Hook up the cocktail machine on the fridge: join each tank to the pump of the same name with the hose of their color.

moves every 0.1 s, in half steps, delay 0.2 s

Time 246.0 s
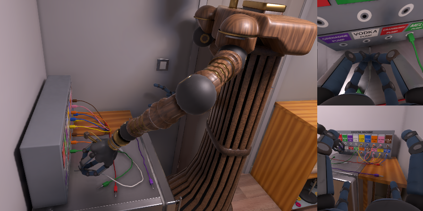C527 R518663590416483448452568555196t500390679i609500679m500609679r391500679e666624611 L437683443432573495442450564011t500513676i510500675m504483678r484504677e533560390

Lt500502501r503496499
Lt500499500i500501500m496505498r505496498
Lt500496498i495500497m496510495r509497495
Lt500496498i494500497m496511495r510497495
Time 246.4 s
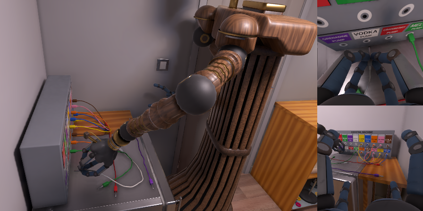C527 R518663590416483448452568555196t500390679i609500679m500609679r391500679e666624611 L437683443432573495442450564015t500516677i513500676m504482678r483503678e533560390

hold
Lt500502501i501500501m496504498r504496498
Lt500503502i503500502m495502499r502496499
hold
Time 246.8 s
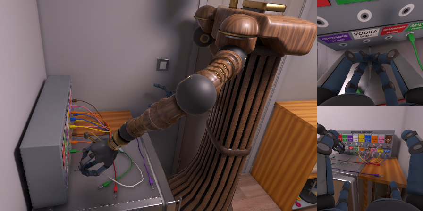C527 R518663590416483448452568555196t500390679i609500679m500609679r391500679e666624611 L437683443432573495442450564011t500513676i511500675m505483678r484504678e534560390

Lt500498499i497500498m496508496r508496496
Lt500495497i494500496m496511494r511496494
Lt500496498i494500497
Li496500498r510496495
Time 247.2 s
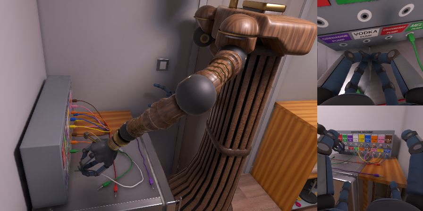C527 R518663590416483448452568555196t500390679i609500679m500609679r391500679e666624611 L437683443432573495442450564012t500514677i511500675m504482678r484504678e534560390

Lt500503502i503501502m496503499r502496499
hold
Lr503496499
Lt500498499i498500499m496508496r508496497
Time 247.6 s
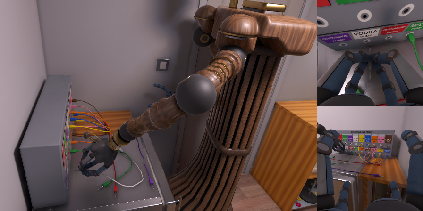C527 R518663590416483448452568555196t500390679i609500679m500609679r391500679e666624611 L437683443432573495442450564013t500514677i511500676m504482678r483504678e533560390

Lt500496497i494500496m496511494r511497494
Li494500497
Lr509496495
Lt500503502i503500502m495503499r502496500
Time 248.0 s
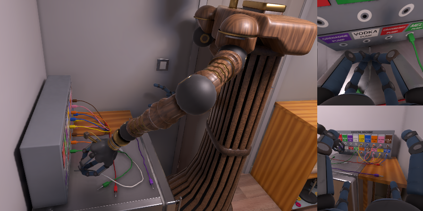C527 R518663590416483448452568555196t500390679i609500679m500609679r391500679e666624611 L437683443432573495442450564011t500513676i511500675m505483678r484504678e534560390

hold
Lr503496499
Lt500498499i497500499m496508496r508496496
Lt500495498i494500497m496511494r511496494
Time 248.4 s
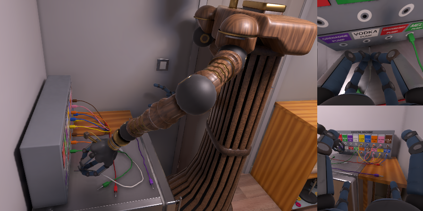C527 R518663590416483448452568555196t500390679i609500679m500609679r391500679e666624611 L437683443432573495442450564014t500515677i512500676m504482679r483504679e534560390

Re504508502 L496496501499494499500t500496498e496506501
L483494500499480493500i496500497e481512509
L476492501499474490500t500503501i503501501m496503498r503496498e467506518
L476492498500486492500
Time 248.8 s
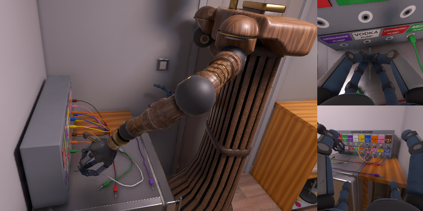C527 R518663590416483448452568556196t500390679i609500679m500609679r391500679e666625611 L436684443433574492438451562011t500513676i510499675m504483678r484504678e533560390

L483500497
L490506496499498501500t500498499i498500499m496507496r507496497
L494508500497498506500t500495498i494500497m496511495r510497495
L492506500495500513500t500496498
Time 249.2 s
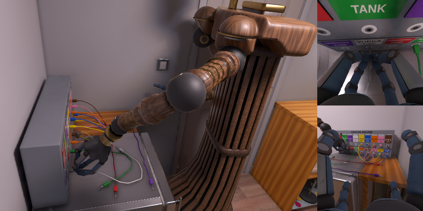C527 R518663590416483448452568555196t500390679i609500679m500609679r391500679e666625611 L432683442438577487431454556014t500516677i513500676m504482678r483503678e528560393

L492502500495500515500m496510495
L493500498495500513500t500503501i502500501m496503498r503496499
L496500501497500508500i503500501
hold
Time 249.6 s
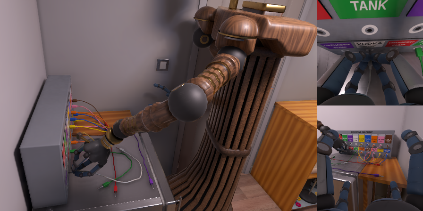C527 R518663590416483448452568555196t500390679i609500679m500609679r391500679e667625611 L429685441432571484434450557010t500513676i511500675m504483678r484504678e529567393

L499498501t500498499i498500499m496507496r507496496
Lt500495498i494500497m496511495r510497495
Lt500496498r510497495
Lr510497495
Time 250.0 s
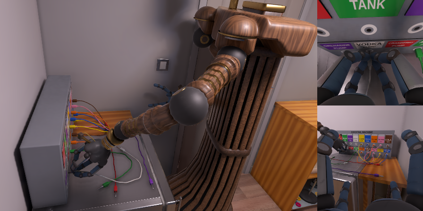C527 R518663590416483448452568555196t500390679i609500679m500609679r391500679e667625611 L429685441430570483436449557013t500514676i512500676m504482678r484503678e530570393

Lt500502501i502501501m496505498r504496498
Lt500503502i503501502m496503499r503496499
L497500500
L496502501t500495497i493500496m497512493r512497493
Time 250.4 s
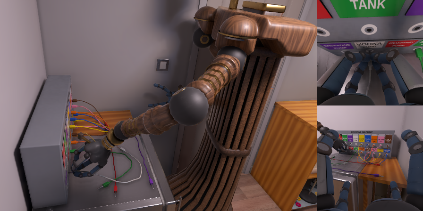C527 R518663590416483448452568555196t500390679i609500679m500609679r391500679e667625611 L429685441430570483436449557012t500514676i511500676m504482678r483504678e531570393

L494502500t500487492i482500488m497523485r523497485
L490500498t500484490i477500484m497529481r529497481
L489498500t500492495i484501490m497522487r521496488
L487500498t500489492i479501485m497527482r527495483
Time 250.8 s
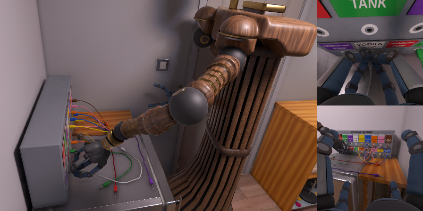C527 R518663590416483448452568555196t500390679i609500679m500609679r391500679e666625611 L429685441430570483436449557009t500511675i511499675m503483677r484504677e530570393

hold
hold
hold
hold
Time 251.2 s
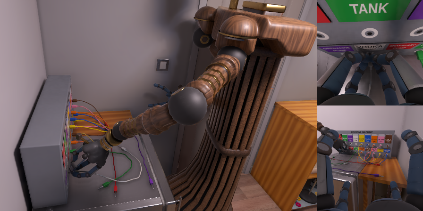C527 R518663590416483448452568555196t500390679i609500679m500609679r391500679e666625611 L427685441430569483436449557006t500509674i510498674m503484677r485506677e530570393

hold
L499500501t500491494i481502487m497526483r525496484
Lt500498498i491502494m497515490r514496491
Lt500511503i508502501m497499498r498496499
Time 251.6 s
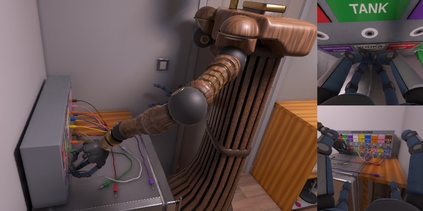C527 R518663590416483448452568555196t500390679i609500679m500609679r391500679e666625611 L427685441430569483436449557006t500509674i510498674m503484677r485506677e530570393

L496498501t500517504i517501504m497489501r488496502
L499496501t500515504i518501505m496488502r487496503
L506498503t500506503i509500504m496492503r489495504
L521504508498498504500t500503502i505501502m499497501r496497501
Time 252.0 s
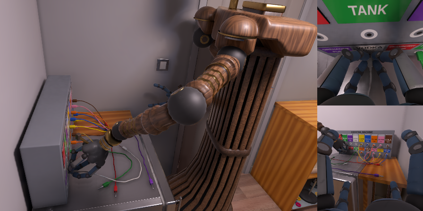C527 R518663590416483448452568556196t500390679i609500679m500609679r391500679e666625611 L426685441430569483436449557024t500521677i520500676m502478677r479503677e529570393

L538510511497496508500t500500501i501501501m500502500r503498500
L546512517498496510500t500493500i494500501m501508500r509500500
L546510517498494510500t500489500i489500500m500512500r512500500
L531506512t500498500i498500499m500502499r503500499
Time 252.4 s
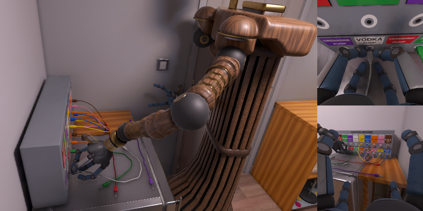C527 R518663590416483448452568555196t500390679i609500679m500609679r391500679e667625611 L431686442428567481436448557033t500526679i525500679m500473679r473500679e532574392

L511500506t500497499i495500498m500505498r505500498
Lt500497500i496500500m500505500r504500500
L499500501t500497499i497500499m500503499r504500499
L490498498t500498499i498500499m500502499
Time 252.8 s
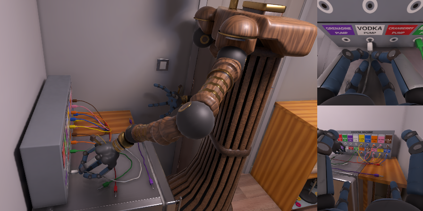C527 R518663590416483448452568555196t500390679i609500679m500609679r391500679e667625611 L437688444426564479437446556017t500518679i518500678m500481678r482500678e536580391

L483496497t500499500i500499500m500501500r501500500
L482496495t500499500i498500500m500502500r502500500e494502503
L482498495
L478498494r502500499
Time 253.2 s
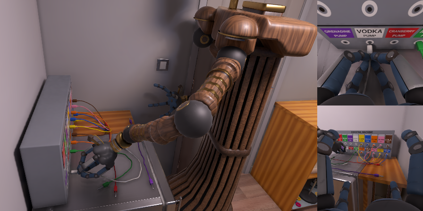C527 R518663590416483448452568555196t500390679i609500679m500609679r391500679e667625611 L435688443426564479437446556011t500515678i514499677m500484678r486500678e535579392

L470498492
L466500491
L464500488
hold
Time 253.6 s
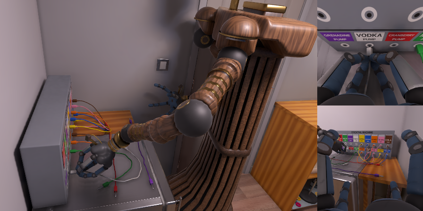C527 R518663590416483448452568555196t500390679i609500679m500609679r391500679e667625611 L432687443426564479437446555008t500512676i510494675m499484679r487499678e534579392

L480502494
hold
hold
hold
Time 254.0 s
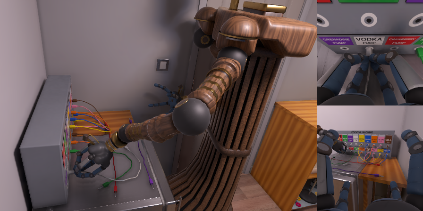C527 R518663590416483448452568555196t500390679i609500679m500609679r391500679e667625611 L430687442426564479437446555007t500511676i509493675m498484679r487499678e533579393

hold
hold
hold
hold
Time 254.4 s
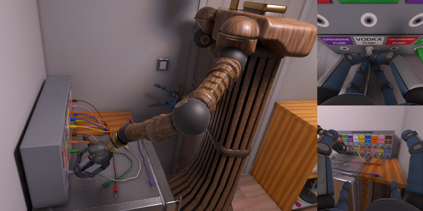C527 R518663590416483448452568555196t500390679i609500679m500609679r391500679e667625611 L430687442426564479437446555007t500511676i509493675m498484679r487499678e533579393

hold
hold
hold
hold
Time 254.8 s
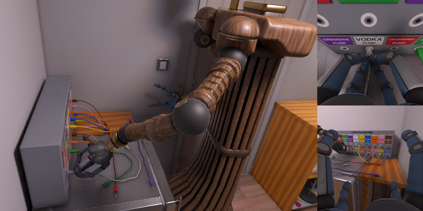C527 R518663590416483448452568555196t500390679i609500679m500609679r391500679e667625611 L430687442426564479437446555007t500511676i509493674m498484679r487499678e533579393

hold
hold
L501504499t500504502i505507503m502502499r500501500
L521506505t500509503i509507504m502498500r495501501
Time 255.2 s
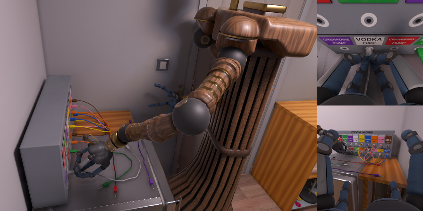C527 R518663590416483448452568555196t500390679i609500679m500609679r391500679e667625611 L430687442426564479437446555007t500511676i509493674m498484679r487499678e533579393

L528504509t500512502i514504503m502492500r489500501
L529496511t500512501i513502502m500489500r488500501
L531484509500506500500
L534474512500512500500r495500500
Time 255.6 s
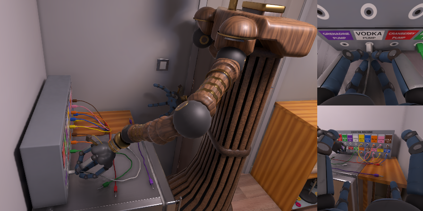C527 R517663590416483448452568556196t500390679i609500679m500609679r391500679e667625611 L434688443426564479437446556022t500521678i520499678m500480678r480500678e535580392

L546466522499520499500
L558462535500528497500r499500500e540452476
L567464550500534497500e543452476
L571470563500538497500t500503500i503500500m500497500r496500500e530456485
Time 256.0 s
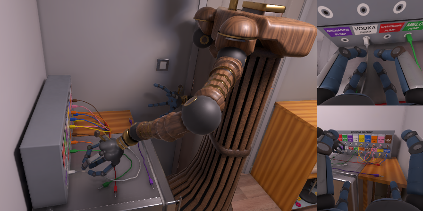C527 R518663590416483448452568555196t500390679i609500679m500609679r391500679e667625611 L443682447425565488444446563034t500527679i527500679m500473678r474500679e539574388

L569476573500538497500t500509500i509500500m500491500r491500500
L565480577500538497500t500513500i514500500m500487500r486500500
L564486579500538497500i511500500
L562490582500538497500
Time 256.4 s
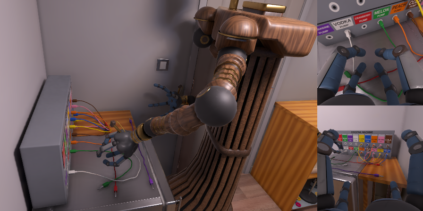C527 R518663590416483448452568555196t500390679i609500679m500609679r391500679e667625611 L458676462425566509462447576045t500533679i532500679m500468678r468500678e546564385

L562492582500538497500
L559494582500538497500
L556498585500538497500e474494511
L552504586500538497500e464500515
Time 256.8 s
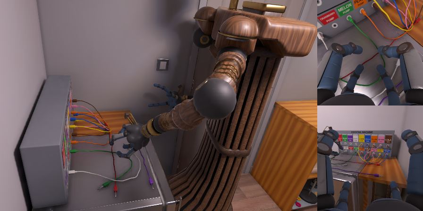C527 R518663590416483448452568555196t500390679i609500679m500609679r391500679e667625611 L472674480432567529485448584061t500541679i540500679m500460678r459500679e545559385

L541514575500532497500e459504517
L524520560500526497500e456512523
L509526541499520499500e463514519
L498524524499514499500e474512513
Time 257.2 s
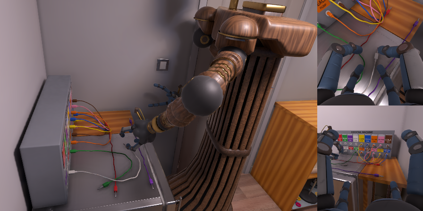C527 R518663590416483448452568555196t500390679i609500679m500609679r391500679e667625611 L482676498443569545506449586061t500541679i540500679m500460678r459500679e537559388

L497514511499508499500e487506507
Le496502504
hold
hold
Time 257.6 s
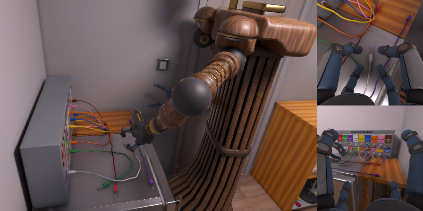C527 R518663590416483448452568555196t500390679i609500679m500609679r391500679e667625611 L482681502448570549513450585061t500541679i540500679m500460678r459500679e531562392

L493506513501502499500t500498500i497500500m500502500r502500500
L484514524501504499500t500492500i491500500m500507500r508500500
L481526526500506500500t500499500i498500500m500501500r502500500
L482536525500506500500t500496499i493500498m500506498r507500498
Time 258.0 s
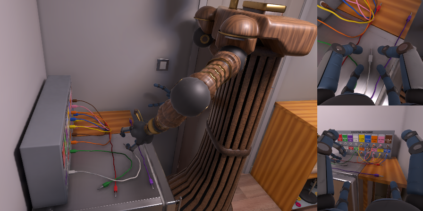C527 R518663590416483448452568555196t500390679i609500679m500609679r391500679e666625611 L482681503448569550514449585061t500540679i540500679m500460678r459500679e530563392

L490540515t500496500i496500500m500503500r504500500
L498540507t500496501m500503501
L501530501t500496501i498500501m500502501r503500501
L501520501t500495500i495500500m500506500r506500500e507526499
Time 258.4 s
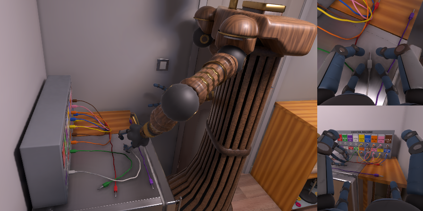C527 R518663590416483448452568555196t500390679i609500679m500609679r391500679e666625611 L478690508450569552517449584048t500533678i532500679m500466678r466500678e525569396

L501514501t500490500i490500500m500511500r511500500e513522493
L503510500t500487500i487500500m500512500r512500500
L504506499t500488500i488500500m500511500r512500500
L504504499t500494499i493500499m500505500r506500500
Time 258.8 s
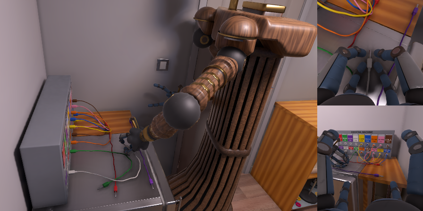C527 R518663590416483448452568555196t500390679i609500679m500609679r391500679e667625611 L478695508450569552516449584031t500525679i525500679m500474679r475500679e527576396

L503502500t500499499i497500498m499502499r503499498
L503502500t500498497i495500496m498505496r506498495
Lt500495496i492500494m498509494r510498493
L501498501t500495497r509498495
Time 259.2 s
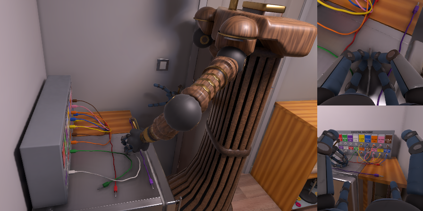C527 R518663590416483448452568555196t500390679i609500679m500609679r391500679e667625611 L478696507450569552516449584017t500517678i516500678m502480679r481502679e527577395

L503490503i496500498m497508496e506496494
L504482502
L506472497t500504502i504500502m496500500r500496500
L507464496
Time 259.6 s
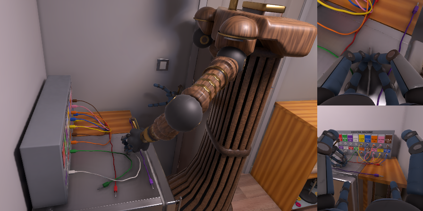C527 R518663590416483448452568555196t500390679i609500679m500609679r391500679e667625611 L478695507450569552516449584011t500513675i511500674m504482677r483504677e528577395

L510458496t500502501i502500501m496502499r503496499
L509456495t500497498i496500498m497508496r508497496
L507464496t500496498i494500497m498509496r509498495
L506476500
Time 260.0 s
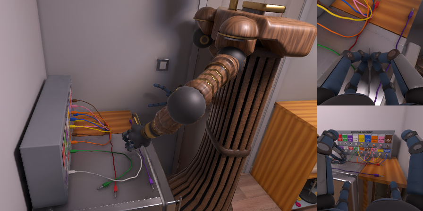C527 R518663590416483448452568555196t500390679i609500679m500609679r391500679e667625611 L480688506450570552516449584016t500516677i514500676m502480678r481502678e529570393

hold
L501496501t500501501i501501501m497503499r504496499
Lt500503502i504501502m497500500r500496500
Lt500502501i502501501m497502499r502496499
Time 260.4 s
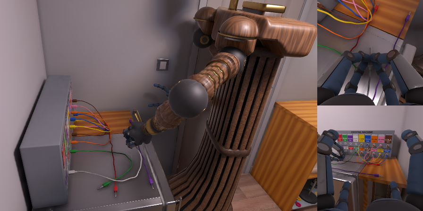C527 R518663590416483448452568555196t500390679i609500679m500609679r391500679e667625611 L480683505450570552516449584011t500513676i511499674m503482677r483504677e529564393

Lt500498498i497500498m497507496r507496496
Lt500496498i495500498m497508496r509497496
Lt500497499i496500498m497508496
hold
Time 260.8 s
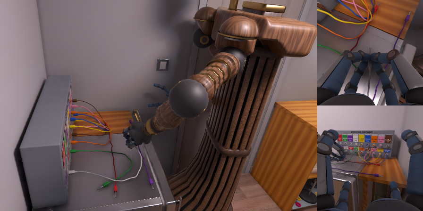C527 R518663590416483448452568555196t500390679i609500679m500609679r391500679e667625611 L480683505450569552516449584012t500514676i512500675m503482677r482503677e529564393

Lt500504502i504501502m497500500r500496500
hold
Lt500503501
Lt500498499i497500499m497506497r506497497
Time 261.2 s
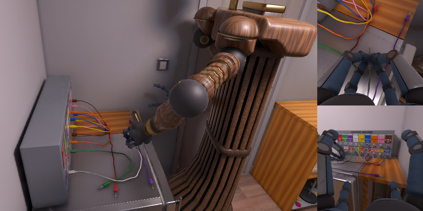C527 R518663590416483448452568555196t500390679i609500679m500609679r391500679e667625611 L480683505450569552516449584014t500514677i513500676m503481677r482503678e529564393

Lt500495497i494500496m497509495r509498495
Lt500496498i494500497
L499490501500498500500i497500498m497508496
L493478498500492500500t500502501i502500501m497503499r503496499
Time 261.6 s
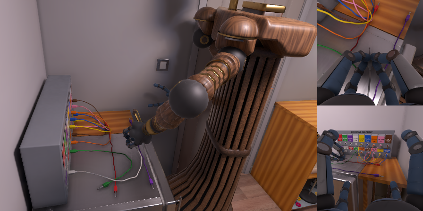C527 R518663590416483448452568555196t500390679i609500679m500609679r391500679e667625611 L480683505450569552516449584013t500514676i512500675m503481677r482503677e529564393

L483462494500484500500t500503502i504500502m497501500r501496500
L469450488499476499500m497501500
Re499500499 L457442480499470499500t500499499i498500499m497506497r506497497e488458508
L445440477497466500500t500496498i494500497m497509495r509497495e490462507
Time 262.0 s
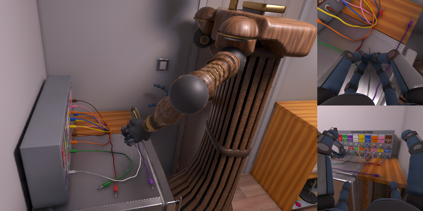C527 R518663590416483448452568555196t500390679i609500679m500609679r391500679e667625611 L477677503446570547509449585015t500515677i513500676m503481678r482503678e529561393

L441440476497464500500e480460516
L438442473500464500500t500498499i497501498m497508496e475452521
L436446473500464500500e475454521
L433448473497464500500t500504502i504501502m497501500r501497500e473460523
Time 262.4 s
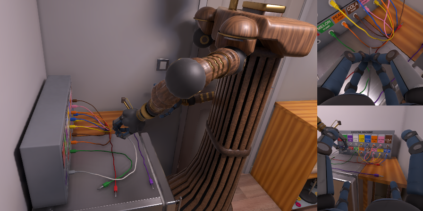C527 R518663590416483448452568556196t500390679i609500679m500609679r391500679e667625611 L464664497437571531485450585011t500512676i511499675m503482677r483503677e525551395

L431452471497464500500e470464529
L430456470499464499500t500501501i501501501m497503499r503496499
L427462470499464499500t500496498i495500498m497508496r508497496
L424468470499464499500i494500497m497509495r509497495
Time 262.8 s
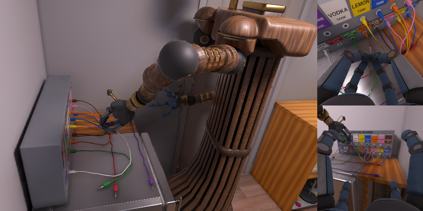C527 R518663590416483448452568555196t500390679i609500679m500609679r391500679e667625611 L448653489432572512462450578015t500516677i514500676m503481678r482503678e520541401

L431484471500468500500
L441502476499472501500t500499499i497500498
L455524482497474500500t500504502i504501502m497501500r500496500
L468542489499474499500
